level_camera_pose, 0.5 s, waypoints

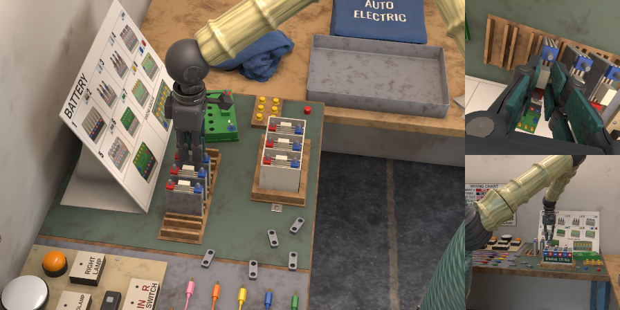R -68 1015 1044, 1 100 1, -15 1 -99, 16. Camera 1133, 1 70 71, 100 -2 0
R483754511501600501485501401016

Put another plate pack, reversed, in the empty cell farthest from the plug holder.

R483750511501600500485501401000
